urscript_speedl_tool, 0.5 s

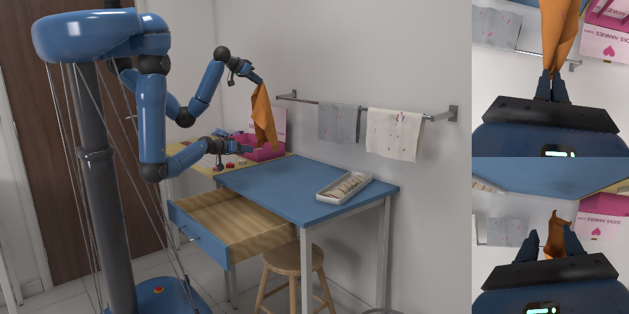R 13 473 1676, 76 32 57, -65 28 71, 48. L 91 180 1800, 69 59 42, -52 0 85, 9. Base. Camera 1431, -2 29 96, 100 7 0

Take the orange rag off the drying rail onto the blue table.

speedl(in_tool([-0.023, 0.095, 0.028, -0.05, -0.41, 0.43]), a=5) # right
rq_move(117) # right
speedl(in_tool([0.000, 0.000, 0.000, 0.00, 0.00, 0.00]), a=5) # left
rq_move(238) # left
set_base([0.000, 0.000, 0.000])
